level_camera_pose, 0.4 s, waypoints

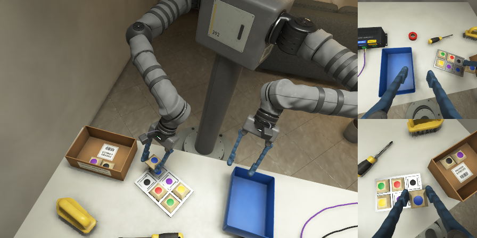R -47 767 400, -29 92 -26, -77 -6 64, 48. L 247 659 344, -27 84 -47, -86 0 50, 54. Camera 853, 5 78 62, 100 -7 0
R488692350471592474423494564048 L562665336473584453414500550054

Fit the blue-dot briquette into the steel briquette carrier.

R491703349470592474426494567039
